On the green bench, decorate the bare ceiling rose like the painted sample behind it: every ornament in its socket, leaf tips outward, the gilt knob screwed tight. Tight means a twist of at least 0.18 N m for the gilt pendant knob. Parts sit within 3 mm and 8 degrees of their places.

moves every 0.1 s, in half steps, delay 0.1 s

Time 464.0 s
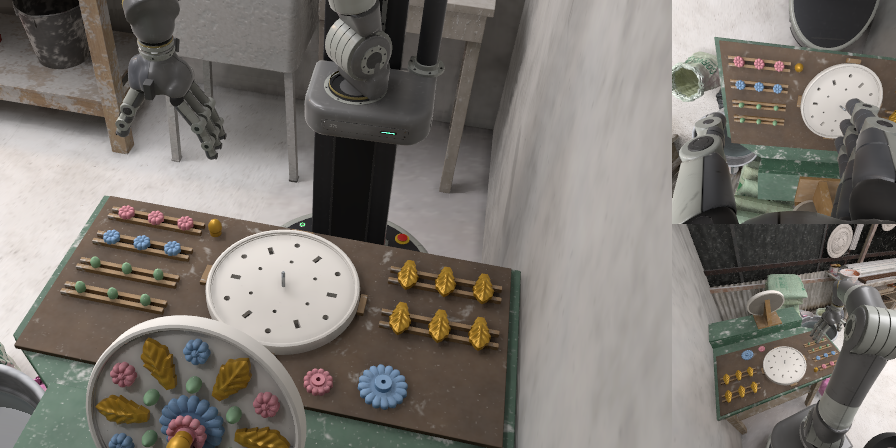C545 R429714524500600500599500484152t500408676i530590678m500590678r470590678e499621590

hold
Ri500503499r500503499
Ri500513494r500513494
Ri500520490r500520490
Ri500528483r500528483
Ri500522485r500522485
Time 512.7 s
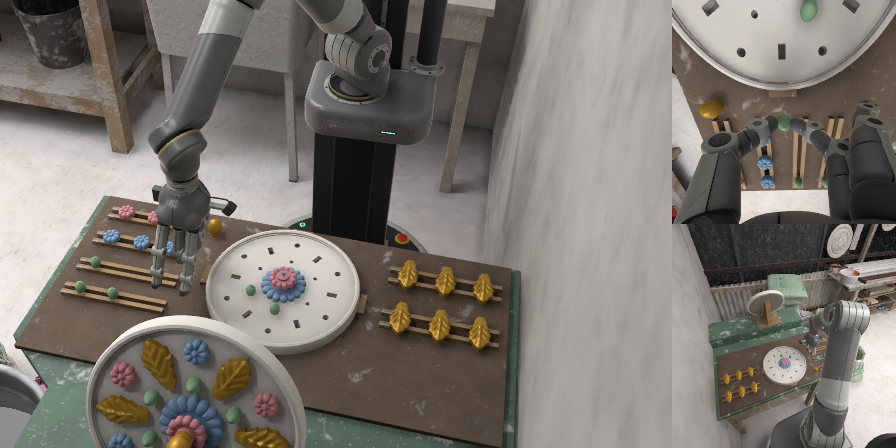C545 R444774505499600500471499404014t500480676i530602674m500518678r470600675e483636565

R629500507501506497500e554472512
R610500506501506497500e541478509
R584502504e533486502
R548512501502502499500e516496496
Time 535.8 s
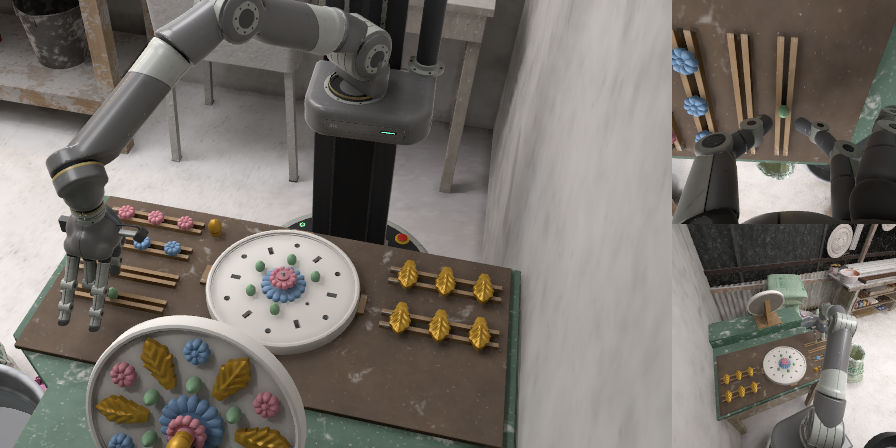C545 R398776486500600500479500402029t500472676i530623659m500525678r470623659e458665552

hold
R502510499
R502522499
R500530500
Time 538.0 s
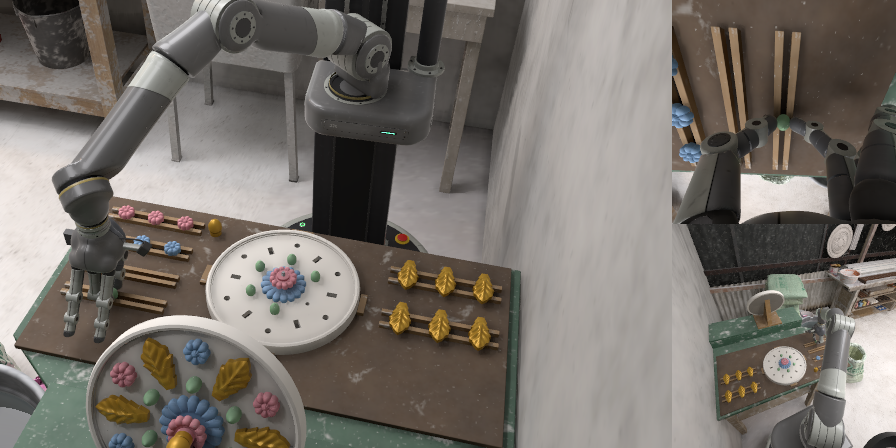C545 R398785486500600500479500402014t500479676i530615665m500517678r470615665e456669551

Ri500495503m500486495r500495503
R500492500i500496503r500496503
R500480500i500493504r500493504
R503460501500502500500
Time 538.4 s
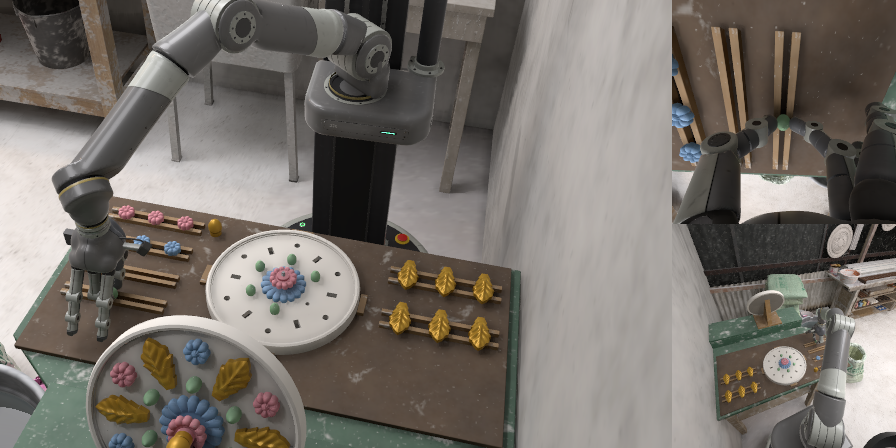C545 R398783486500600500479500402014t500479676i530610669m500517678r470610669e457668551

R509436500i500496502r500496502e513466516
R530436500500506500500i500495502r500495502
R559460500500512500500i500494503r500494503
R588484495500516500500
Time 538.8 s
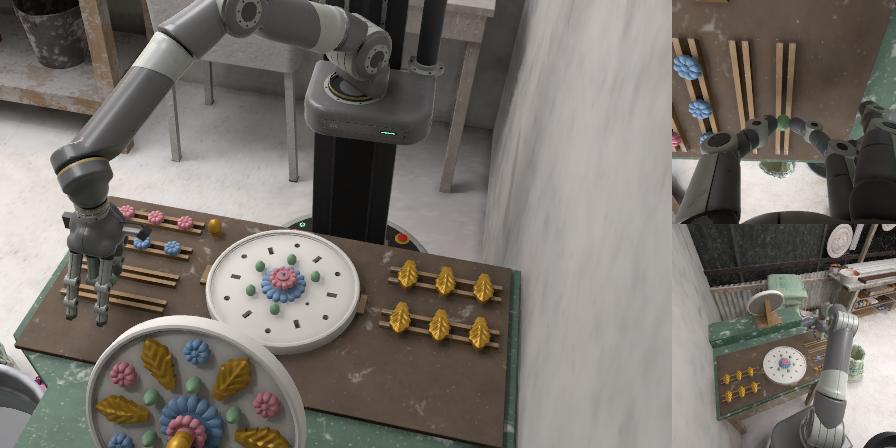C545 R405771486500600500474500403014t500479676i530601673m500517678r470601673e462658554

R609496495502520499500i500494503r500494503
R622498498502522499500
R626500498500524500500
R626500498500524500500
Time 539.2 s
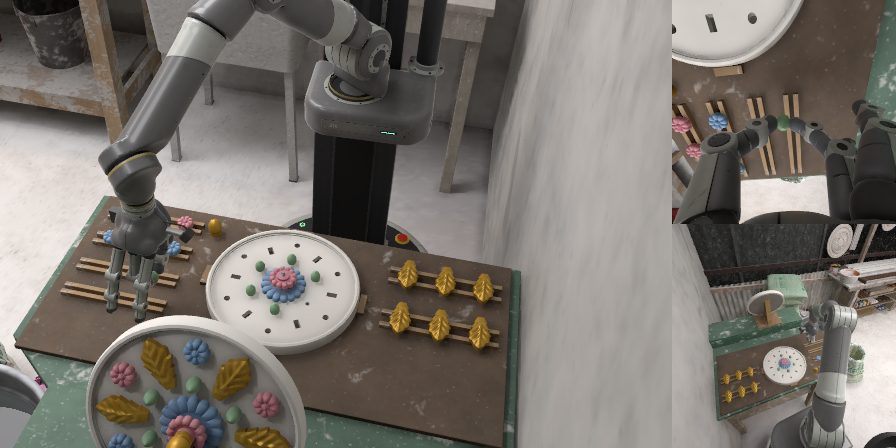C545 R428770485500600500460500408014t500479676i530596676m500517678r470596676e476646555

R625498496502522499500
R625498496501522497500
R626500498501524497500
R624500499502524499500
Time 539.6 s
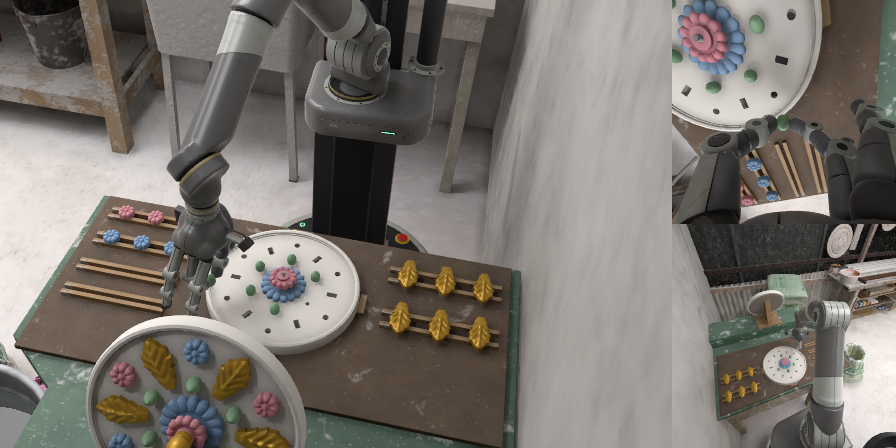C545 R456770484500600500444500417014t500479676i530595676m500517678r470595676e490639554

R625500496502524499500e554480503
R622500495499522498500
R614500497499520498500
R597506498502518499500
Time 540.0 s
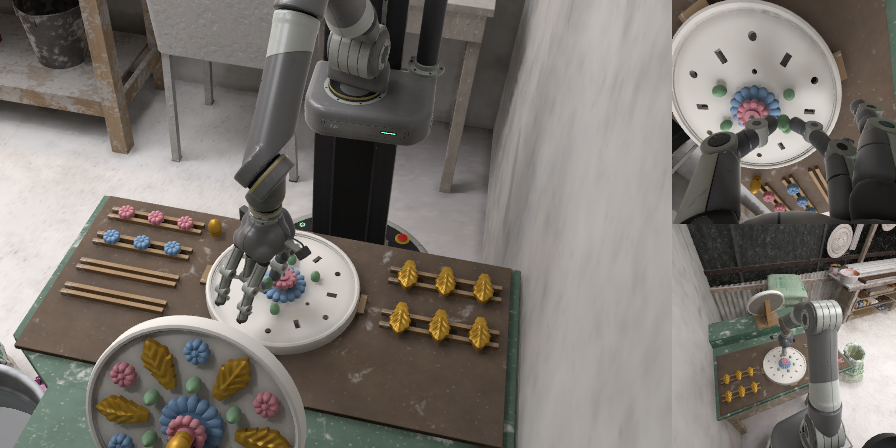C545 R483770483500600499430499429014t500479676i530595676m500517678r470595676e503635555

R570518499502514499500
R538524500
R516524500499502498500
R504518500
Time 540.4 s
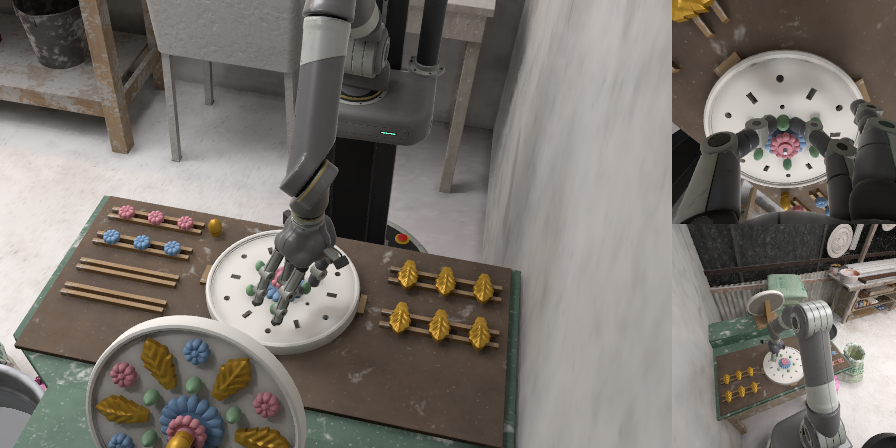C545 R497774483500600500424500435014t500479676i530595676m500517678r470595676e507636552

R500510500
hold
hold
hold
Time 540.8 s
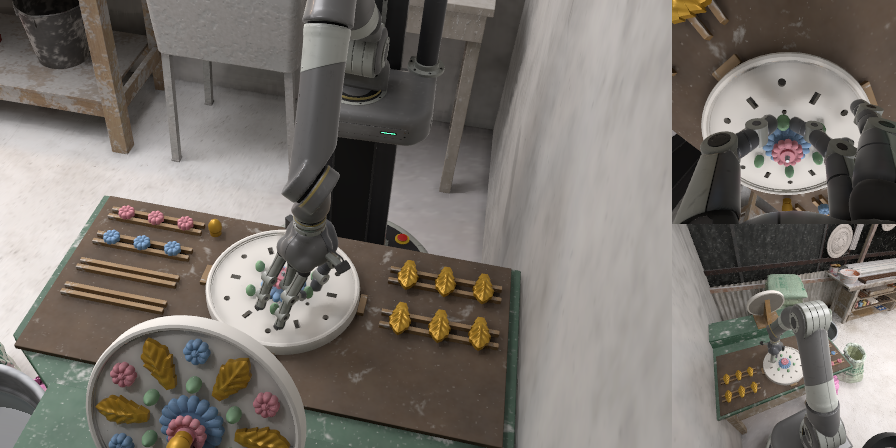C545 R497776483500600500424500435014t500479676i530595676m500517678r470595676e507636551

R499506498
R499514498
R499520498
R499522498
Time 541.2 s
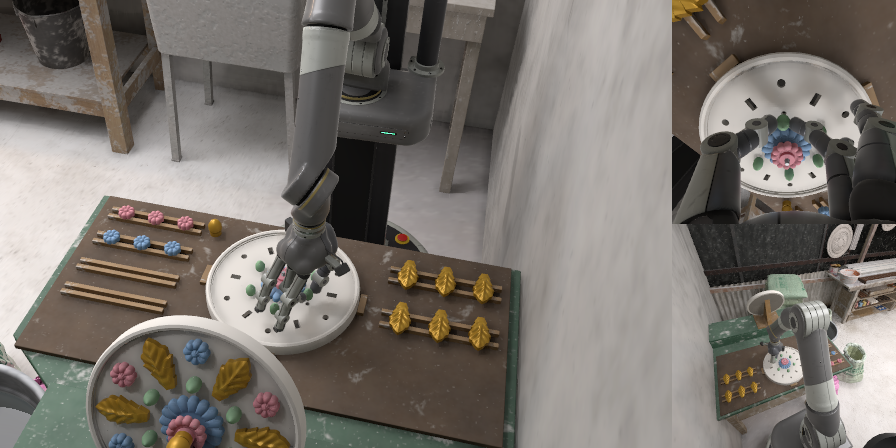C545 R497779483500600500424500435014t500479676i530595676m500517678r470595676e506638549

R500520500
R500514500
hold
hold
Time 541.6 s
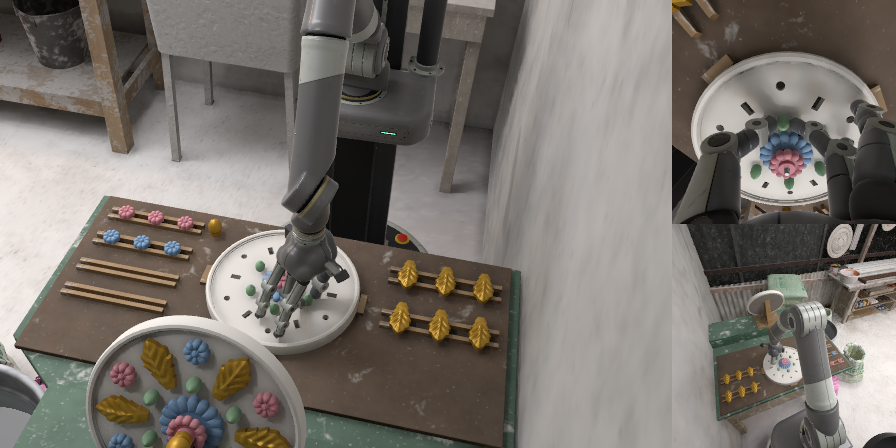C545 R497782483500600500424500435014t500479676i530595676m500517678r470595676e506639548

hold
R500504500t500505499m500493498
R500506500t500500499m500499500
R500504500t500498500m500501500
Rt500497500m500503500
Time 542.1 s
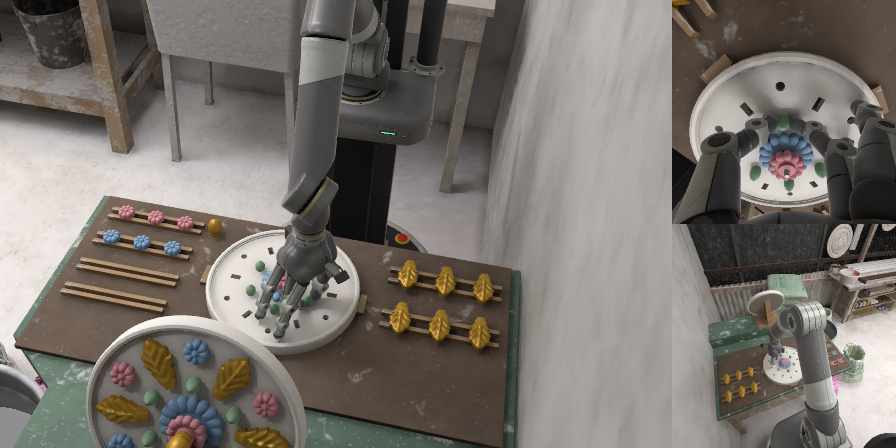C545 R497783483500600500424500435017t500478676i530595676m500518678r470595676e506639547

Rt500496500m500504500
R500498500t500492500i500508496m500509500r500508496
R500488500t500485500i500517491m500516500r500517491
R501472502i500522486m500515500r500522486
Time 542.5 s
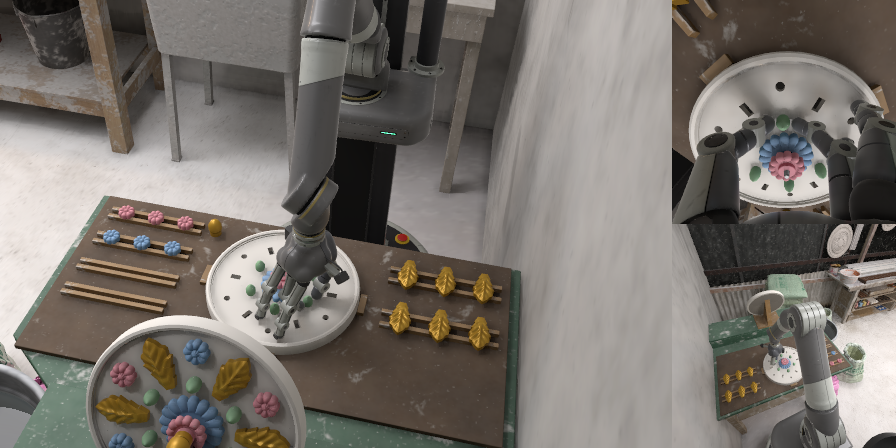C545 R497782483500600500424500435033t500470676i530603673m500527678r470603673e506639548

R505450504500504500500i500519487r500519487
R515436506500508500500
R541454517500520500500t500498500i500508494r500508494
R568480529503534501500
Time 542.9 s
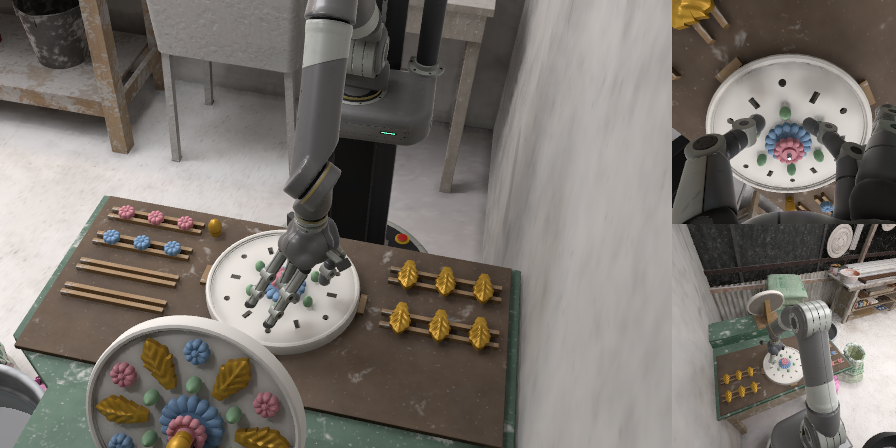C545 R500771484500600499421500439052t500462676i530622660m500537678r470622660e510633555

R593496538503546501500i500502498r500502498
R609500546500556500500i500503497r500503497
R615500549500558500500
R615500549500558500500
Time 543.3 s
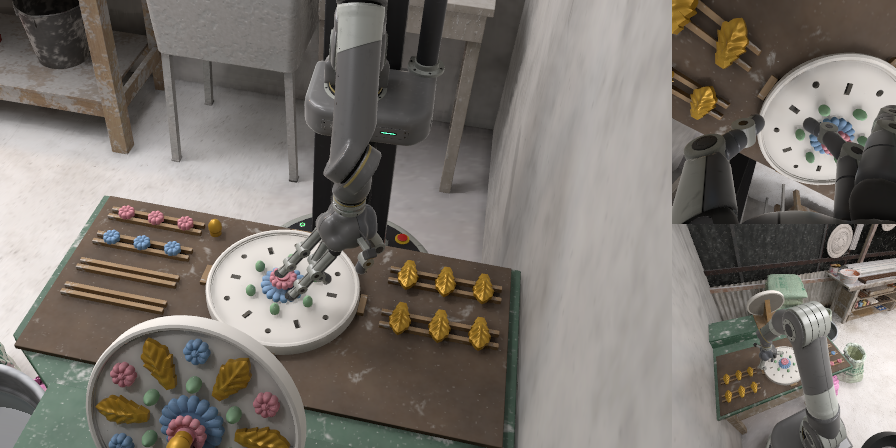C545 R524770494500600500402500479052t500461676i530622659m500537678r470622659e523629561

R612500546502556499500
R603502544502552499500
R577516533500540500500
R550528521500526500500
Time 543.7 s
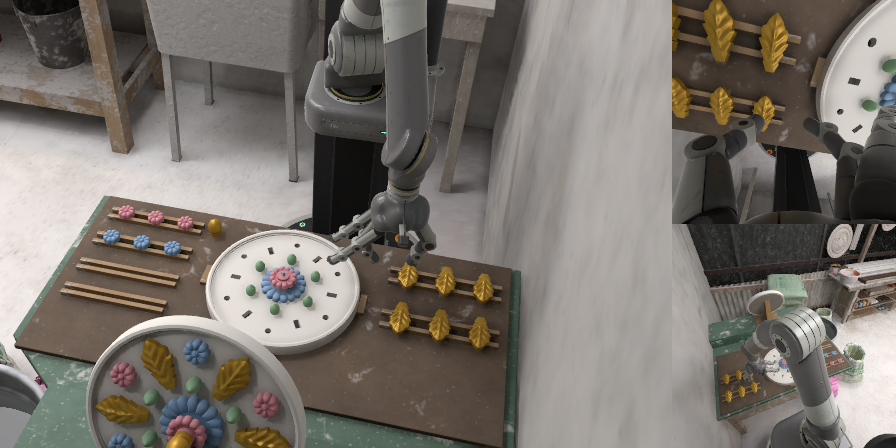C545 R545771503500600500401500515052t500461676i530622659m500537678r470622659e534627566

R524530510501512497500
R506524503
R500512500499500498500
R500504500
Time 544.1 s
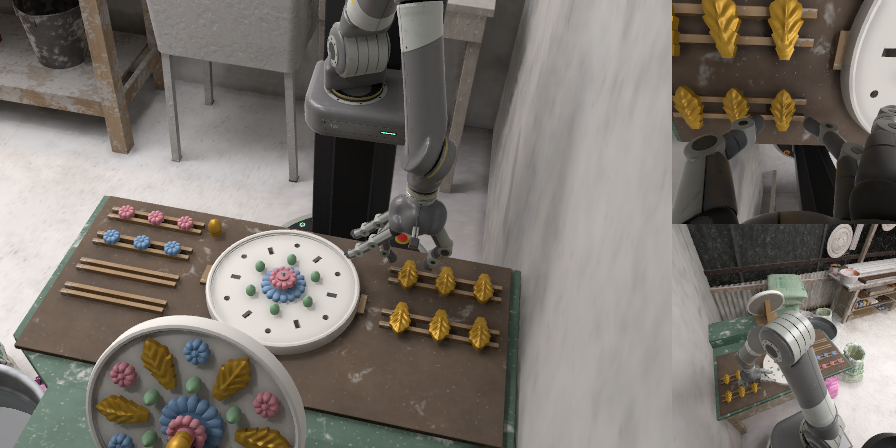C545 R550777505500600500403500523052t500461676i530622659m500537678r470622659e536629563

R500500500500500500500
R498500501
hold
hold
R500510500500498500500
